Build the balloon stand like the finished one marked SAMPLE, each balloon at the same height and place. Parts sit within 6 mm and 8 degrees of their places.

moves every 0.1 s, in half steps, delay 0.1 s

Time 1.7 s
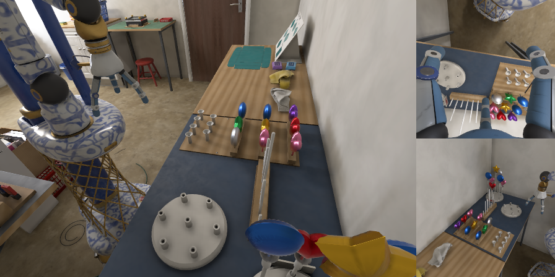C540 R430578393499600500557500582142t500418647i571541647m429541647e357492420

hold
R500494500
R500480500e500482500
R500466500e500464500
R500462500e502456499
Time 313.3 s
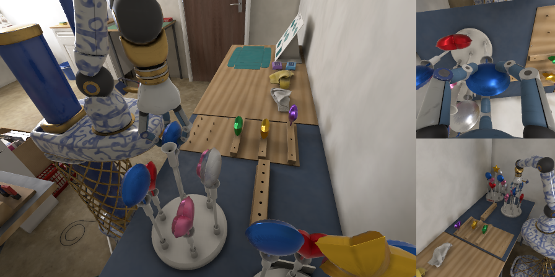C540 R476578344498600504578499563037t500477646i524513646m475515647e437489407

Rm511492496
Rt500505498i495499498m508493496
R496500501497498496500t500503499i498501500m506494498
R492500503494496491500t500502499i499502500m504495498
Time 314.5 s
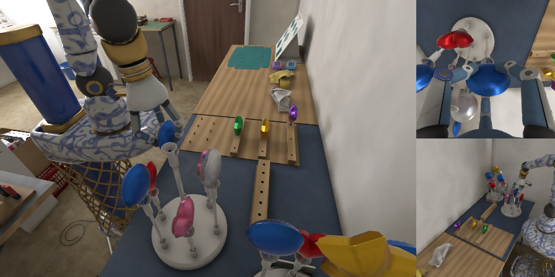C540 R473578345513599495574493567038t500477646i524515646m474515647e415484405

Rm502498499
R500498500498500502500
R500496500497500505500
hold
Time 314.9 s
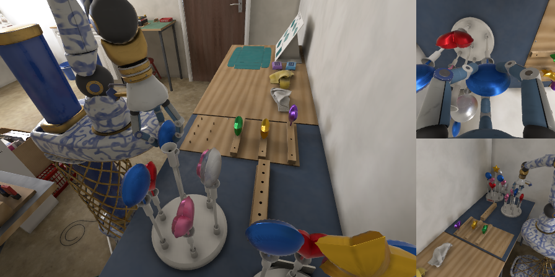C540 R473578345513599495574494567039t500476647i525515646m474515647e415484405

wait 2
Rm502499499
Rt500501500m501499500
R498500500t500499500m500499500
Ri501501500m499500500
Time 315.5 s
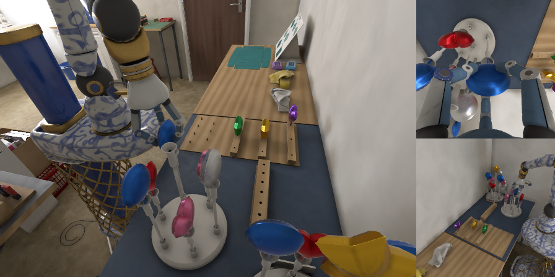C540 R473578345511599494574496567039t500476647i525515646m474515647e415484405

R500500500t500498500i502501500
Rm499501500
hold
hold
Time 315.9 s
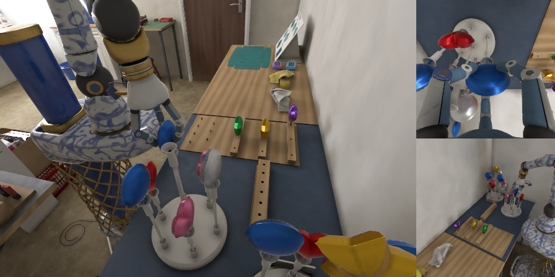C540 R473578345511599494574496567042t500474647i526516646m473516647e415484405

Rt500498500i502501500m498501500
Rt500489500i507504500m493504500
Rt500484500i512507501m489507500
Rt500485500m490506500
Ri506503500m494503499
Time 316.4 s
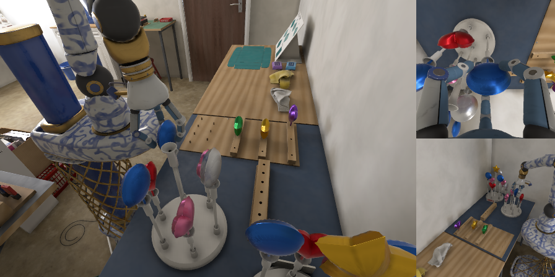C540 R473578345511599494574496567058t500465647i532519646m467519647e415484405

Rm498501500
hold
hold
Rm501500500
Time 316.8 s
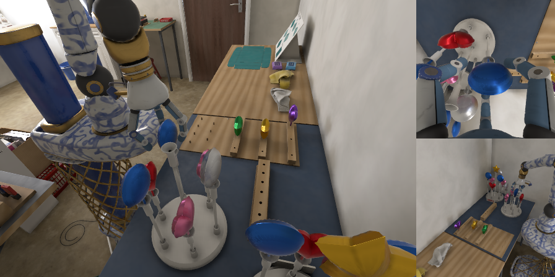C540 R473578345511599494574496567072t500457647i538522647m461522647e415484405

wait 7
R503500504503500506500t500506500i496497500m504497500
R505500505504498511500
R507500507504496513500m504497500e557508522
R507500505504496511500t500506500i496498500m504497500
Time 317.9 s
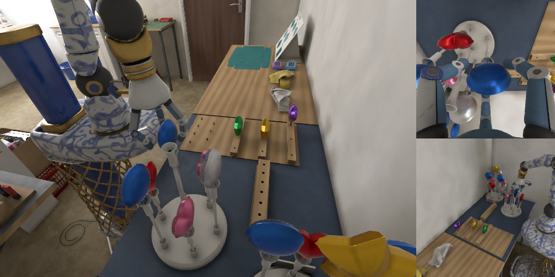C540 R473578346508600495574498568065t500460647i535520646m464521647e419485406

R505500503t500506500i496498500m505497500
R502500502t500506500i496498500
Rt500506500i496498500m505498500
Rt500506500i496498500m505498500
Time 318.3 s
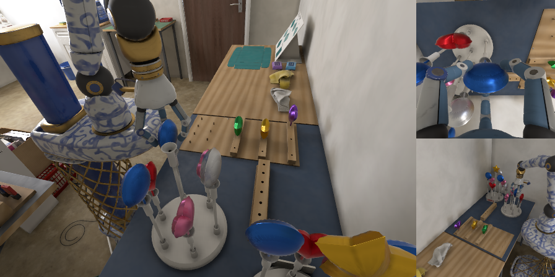C540 R474578347503600497572500569054t500467647i531518647m469518647e426486409

Rt500506500i496498500m505498500
Rt500506500i496498500m505497500
Rt500506500i496498500m504497500
Rt500501500i496498500m500499500
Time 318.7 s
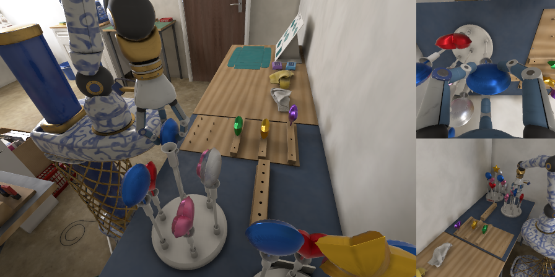C540 R474578347503600497572500569043t500474647i527516647m474516647e426486409

Rt500503498i498499499m504497498
Rt500506497i494497498m509495497
Rt500509496i492495496m512493495
Rt500508497
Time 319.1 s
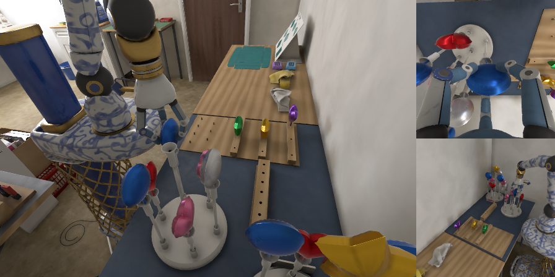C540 R474578347503600497572500569039t500476646i525514646m474515647e426486409

Ri493497498m511492496
Ri494500499
R498500498502500500500t500504499i496502500m507493497
R497500496506500497500t500503499i498503500m505494498
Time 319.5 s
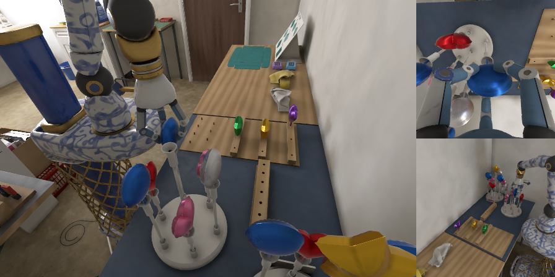C540 R474578347503600497572500569034t500478646i523511645m476515646e426486409

R497500492509500494500t500501500i499503500m503495498
R496502489511500492500i501503501
R496502489509500492500t500501500m502496499
R499500492505500495500t500501500i502502501m502497499
